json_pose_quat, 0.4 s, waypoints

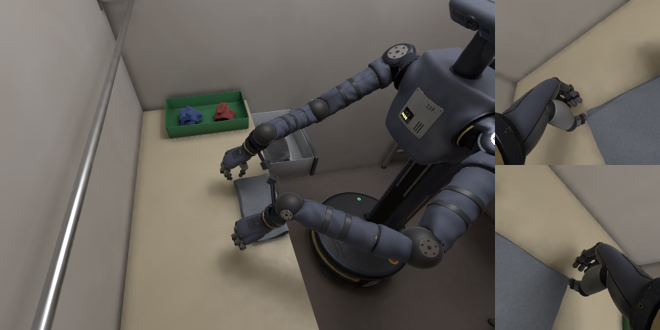R 710 -57 870, -2 -10 -99, 100 0 -2, 23, tips 15 28 124, 21 66 126, 4 66 125, -13 67 122, -27 69 110. L 709 182 870, -2 -11 -99, -100 0 2, 23, tips 15 -28 124, 21 -66 125, 4 -66 125, -12 -66 121, -28 -68 109. Base. Camera 784 537 1636, -13 -63 -76, -98 19 0
{"right": {"position": [0.710, -0.057, 0.870], "rotation": [0.031, 0.704, 0.708, -0.043], "gripper": 0.023, "thumb": [0.015, 0.028, 0.124], "index": [0.021, 0.066, 0.126], "middle": [0.004, 0.066, 0.125], "ring": [-0.013, 0.067, 0.122], "little": [-0.027, 0.069, 0.110]}, "left": {"position": [0.709, 0.182, 0.870], "rotation": [0.049, 0.708, -0.704, 0.032], "gripper": 0.023, "thumb": [0.015, -0.028, 0.124], "index": [0.021, -0.066, 0.125], "middle": [0.004, -0.066, 0.125], "ring": [-0.012, -0.066, 0.121], "little": [-0.028, -0.068, 0.109]}, "base": [0.000, 0.000, 0.000]}

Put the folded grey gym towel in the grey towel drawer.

{"right": {"position": [0.682, -0.052, 0.898], "rotation": [0.069, 0.707, 0.704, 0.031], "gripper": 0.024, "thumb": [0.015, 0.027, 0.124], "index": [0.021, 0.067, 0.125], "middle": [0.004, 0.067, 0.125]}, "left": {"position": [0.681, 0.168, 0.898], "rotation": [-0.009, 0.704, -0.705, 0.083], "gripper": 0.024, "thumb": [0.015, -0.027, 0.124], "middle": [0.003, -0.065, 0.126], "little": [-0.027, -0.068, 0.109]}}
